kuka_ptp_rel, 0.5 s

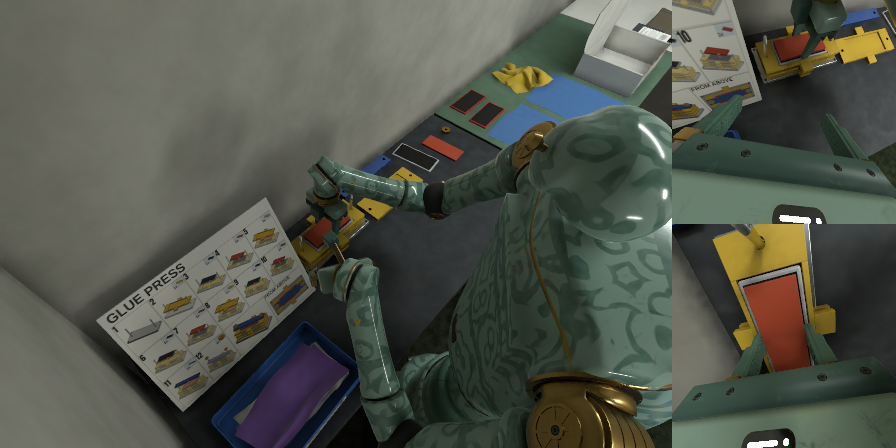R joints 31 16 -10 86 147 139 77, 490 -289 63, 1 0 -100, -86 51 -1, 55. L joints 35 4 -49 111 64 -104 33, 414 -87 182, 28 -56 -78, -89 -46 1, 110. Torso joints 383. Base. Camera 315 383 992, 13 -59 -80, -98 -21 0

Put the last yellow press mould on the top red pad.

R: PTP_REL {A1 0.08, A2 0.09, A3 -0.01, A4 -0.04, A5 0.06, A6 0.06, A7 -0.31}
R: GRIP(74.8)
